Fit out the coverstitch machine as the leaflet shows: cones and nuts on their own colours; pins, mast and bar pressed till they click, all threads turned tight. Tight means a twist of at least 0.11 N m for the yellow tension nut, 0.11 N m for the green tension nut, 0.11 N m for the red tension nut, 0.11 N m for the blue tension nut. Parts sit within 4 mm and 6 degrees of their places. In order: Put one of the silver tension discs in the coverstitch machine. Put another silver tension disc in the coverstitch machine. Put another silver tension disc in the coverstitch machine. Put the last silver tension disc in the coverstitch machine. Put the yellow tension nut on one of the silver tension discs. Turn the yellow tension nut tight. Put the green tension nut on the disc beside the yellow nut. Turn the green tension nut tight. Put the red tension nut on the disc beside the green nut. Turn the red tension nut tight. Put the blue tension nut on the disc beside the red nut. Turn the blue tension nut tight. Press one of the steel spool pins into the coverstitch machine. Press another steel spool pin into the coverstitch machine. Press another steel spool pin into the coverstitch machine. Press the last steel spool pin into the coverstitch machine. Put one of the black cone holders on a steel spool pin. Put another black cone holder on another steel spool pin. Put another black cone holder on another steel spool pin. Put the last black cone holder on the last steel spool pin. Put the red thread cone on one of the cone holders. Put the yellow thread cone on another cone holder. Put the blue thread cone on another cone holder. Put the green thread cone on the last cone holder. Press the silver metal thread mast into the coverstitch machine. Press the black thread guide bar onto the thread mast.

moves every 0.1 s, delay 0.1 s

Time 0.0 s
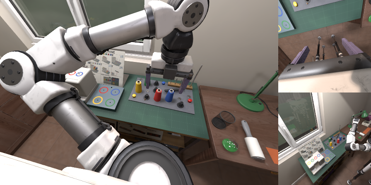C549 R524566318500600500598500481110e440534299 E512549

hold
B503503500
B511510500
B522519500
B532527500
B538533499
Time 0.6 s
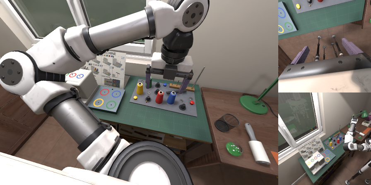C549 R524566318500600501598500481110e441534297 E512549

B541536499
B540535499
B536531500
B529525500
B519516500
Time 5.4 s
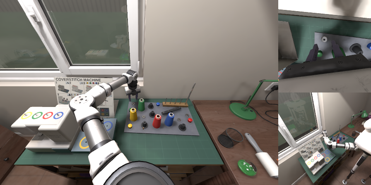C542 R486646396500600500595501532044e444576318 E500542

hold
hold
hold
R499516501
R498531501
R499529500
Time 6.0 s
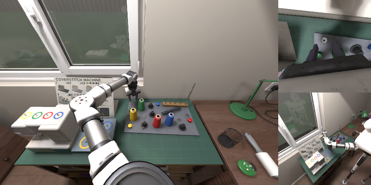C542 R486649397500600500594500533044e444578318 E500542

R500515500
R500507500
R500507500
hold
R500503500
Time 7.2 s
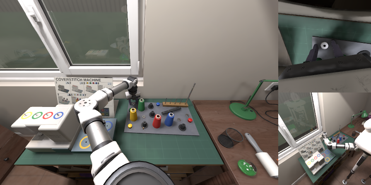C542 R486658396499600500594501533044e446583318 E500542

R500500500500500500495
hold
R500500500500500500495
hold
R500500500500500500495
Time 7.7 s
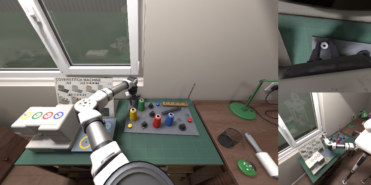C542 R486658396500600500594500533030e445583318 E500542

hold
R499500500500500500495
hold
R500500500
hold
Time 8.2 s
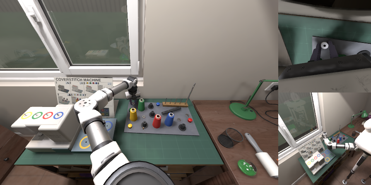C542 R486658396500600500594500533026e445583318 E500542

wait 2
R500487500
R500473500
R499459499
R498451499500499499500
R496446498500498499500
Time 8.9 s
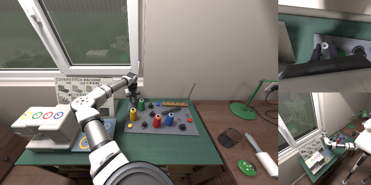C542 R486648396500600500594500533026e444577318 E500542

R494445498500497500500
R493445496500497500500
R491445495500496500500
R486446494499496500500
R483447492499496500500
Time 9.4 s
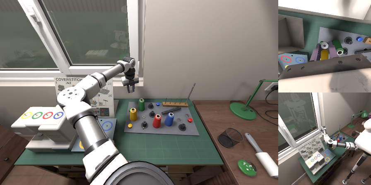C542 R483619394500600501592500538026e441562314 E500542

R479450490500495500500
R475452488500494500500
R470456485499494500500
R465460483499494500500
R460466481500494500500
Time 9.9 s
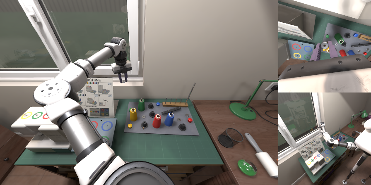C542 R471592388500600500588500547026e437550306 E500542

R457471479500494500500
R455477477500494500500
R453482477500493500500
R451486476499493501500
R451489476499493501500
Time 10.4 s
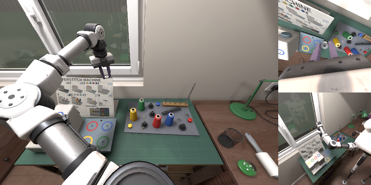C542 R448578376501600501582499557026e429543292 E500542

R450494476500493500500
R449497475500493500500
R449499475500493500500
R450500475500494500500
R450503475500494500500
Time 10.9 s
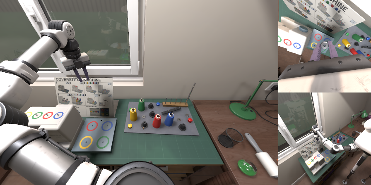C542 R422575363500600500574500567026e422543277 E500542

R450504476500494500500
R450506476500494501500
R450508476500494501500
R450510476500494500500
R450511476500495500500
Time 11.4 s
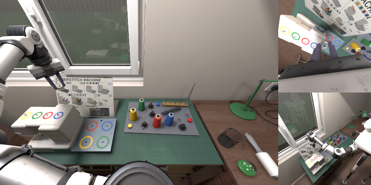C542 R395577349500600501567500575026e418546266 E500542

R451512476500495501500
R452514476500496501500
R453518476499496500500
R454521477500497500500
R458525480500497501500
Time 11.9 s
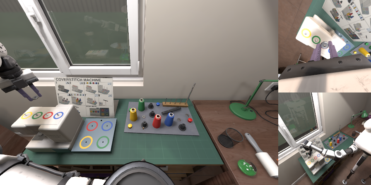C542 R370584335501600500560499580026e416550263 E500542

R465528484
R477526490500499501500
R488522495500499500500
R496512498
hold
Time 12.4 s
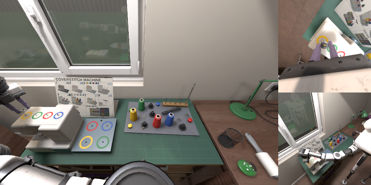C542 R354597327501600500557500582026e415557264 E500542

hold
R500500500
hold
R499503497
R498506494
R498511495
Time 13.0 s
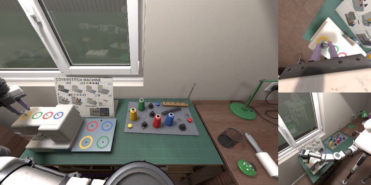C542 R354599327500600500557500582026e414558263 E500542

R499514498
R500513500
R500509500
R500504500
hold
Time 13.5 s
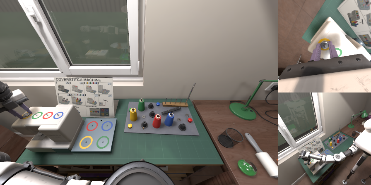C542 R353605326500600500557500582026e413561261 E500542

hold
R500501500500500500512
hold
hold
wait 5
R500490500
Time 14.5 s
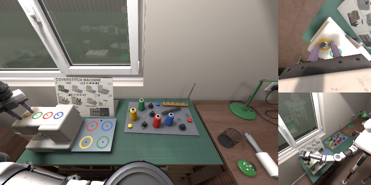C542 R353605326500600500557500582038e413561261 E500542

R502479500
R512474502
R523476503500500500506
R536481506500501500500
R547487507
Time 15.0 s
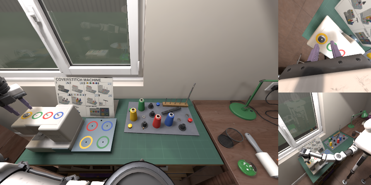C542 R358596327500600500557500582038e414556259 E500542

R553493508500502500500
R554496508500502500500
R554499508500502499500
R555501508500502499500
R555503508500503499500
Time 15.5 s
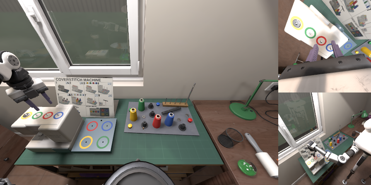C542 R385592331499600500560500580044e414553249 E500542

R555503509500503499500
R554504509500503499500
R554506509499503499500
R554506508499504499500
R554506509500504500500
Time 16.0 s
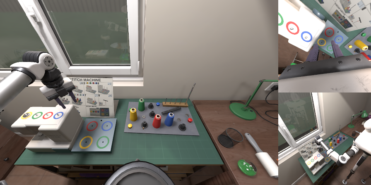C542 R414594336500600500564500577044e414553249 E500542

R554507509501504500500
R554507508500504499500
R554508508500504499500
R554508509500504499500
R553509508500505500500
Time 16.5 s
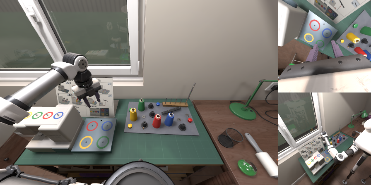C542 R442597342500600500569500572044e415552257 E500542

R553509508500505500500
R553509508500504499500
R553510508500504499500
R553511508500505500500e514495537
R553511509500505500500
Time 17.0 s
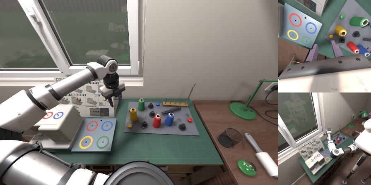C542 R471602346500600500575500566044e418551274 E500542

R553510509500504499500
R553511508500504499500
R553512508500505500500
R552512508500505500500
R552512508500504500500
